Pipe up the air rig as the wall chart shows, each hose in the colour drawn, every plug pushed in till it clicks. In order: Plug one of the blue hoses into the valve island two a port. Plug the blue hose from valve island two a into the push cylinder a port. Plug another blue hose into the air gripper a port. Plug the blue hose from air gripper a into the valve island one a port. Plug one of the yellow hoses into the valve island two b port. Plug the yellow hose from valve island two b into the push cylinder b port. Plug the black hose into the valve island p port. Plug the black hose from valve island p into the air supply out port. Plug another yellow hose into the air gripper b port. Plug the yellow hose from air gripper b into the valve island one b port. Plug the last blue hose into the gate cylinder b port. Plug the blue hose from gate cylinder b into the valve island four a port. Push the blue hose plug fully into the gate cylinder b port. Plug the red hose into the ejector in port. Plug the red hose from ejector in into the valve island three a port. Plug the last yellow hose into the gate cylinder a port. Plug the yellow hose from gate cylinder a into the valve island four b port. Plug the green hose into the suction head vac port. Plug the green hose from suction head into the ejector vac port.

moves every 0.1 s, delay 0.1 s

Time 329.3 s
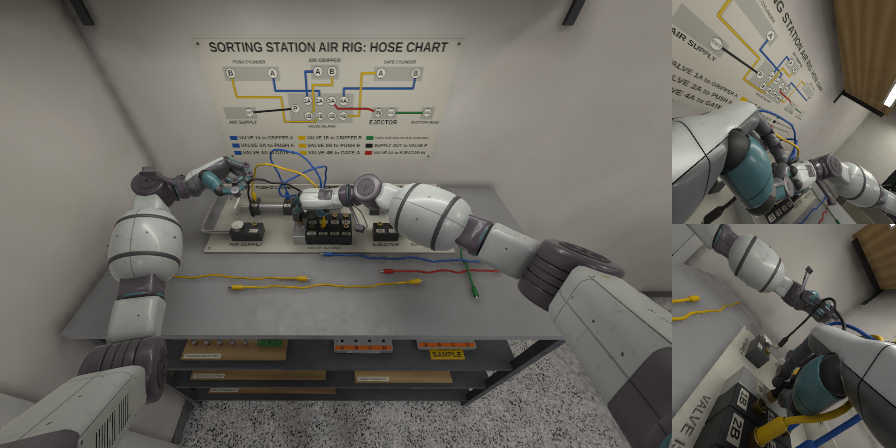C545 R473650405455583533412452498000t517552651i535572656m507562652e602605315 L440614396592520468464521409000t524453634i528435636m509444579e405639285 E500545

R501500501500500501500t507518492i496486494m500496497 L501502495
R501499501t505499499i499500499m501509501 L501502492
Rt504485501i499510499m501519502 L502501490
Rt504481502i499511499 L502501489
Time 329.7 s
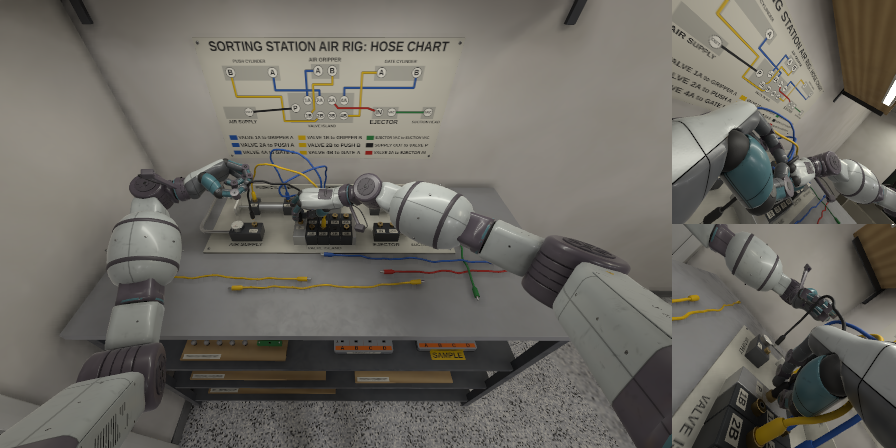C545 R473650404455583534412453498000t518550651i535574656m508566652e604603314 L441615393592521468464521409000t524453634i528435636m509444579e405640282 E500545

Rt504481502i499510499m502516502 L502502488
Rt502485501i499504499m502510501 L502504488
Rt501489501i499500500m502507501 L503505487
L503504486
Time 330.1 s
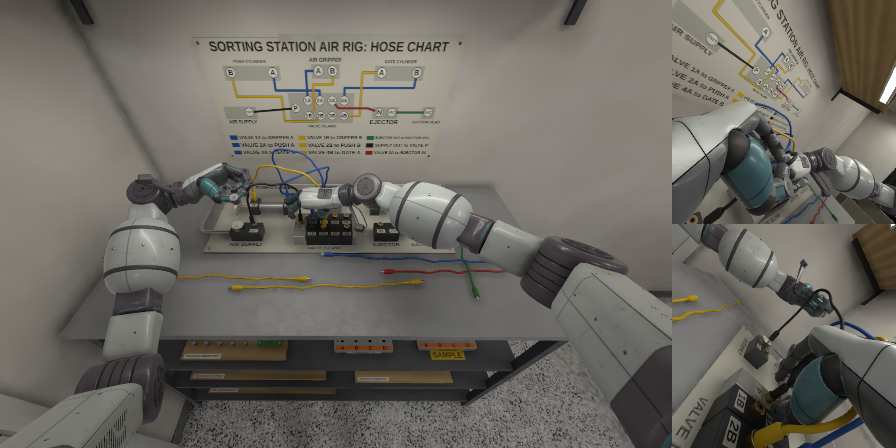C545 R473649405455583534412453498032t523532653i534584654m510586655e604603315 L442615388592521468464521409000t524453634i528435636m509444579e405643278 E500545

R503499499m500501500 L503504485
R502489497t499495501m499499500 L503504485
R501476493 L503505485
R498467482t499498500m499498500 L503503485
